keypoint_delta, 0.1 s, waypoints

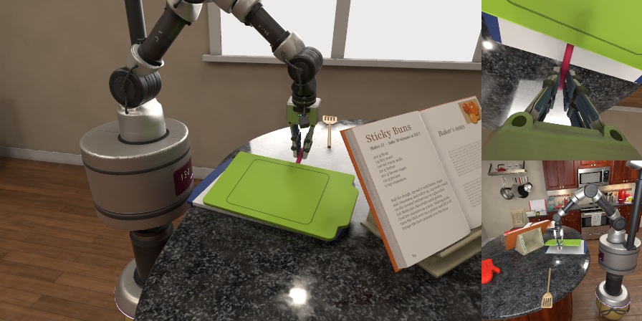R 175 420 895, 6 98 19, -93 -1 37, 14. Camera 503, -1 45 89, 100 1 0

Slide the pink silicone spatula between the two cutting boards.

R499510501489500503515500492
